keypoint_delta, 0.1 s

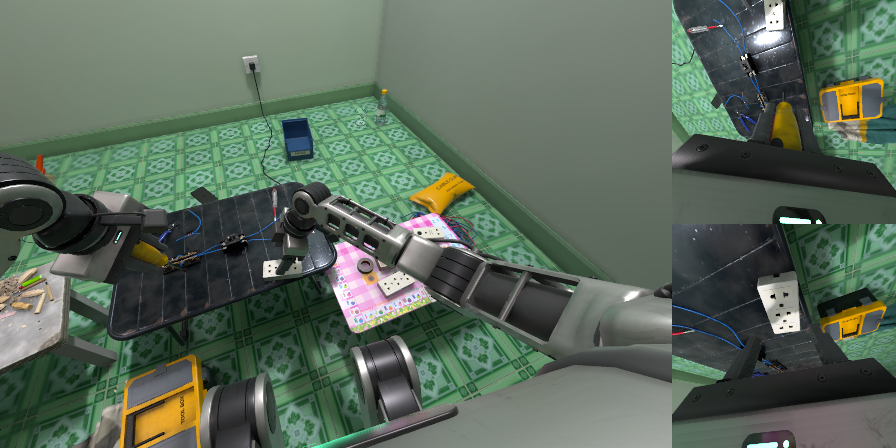R -139 538 341, -45 89 -5, 19 5 -98, 70. L -303 362 227, -1 96 29, -13 28 -95, 27. Base. Head -15 50. Camera 889, 0 77 64, 100 0 0

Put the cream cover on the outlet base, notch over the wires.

R504500501502503497493495495 L502498495503493524492508474 B500500500
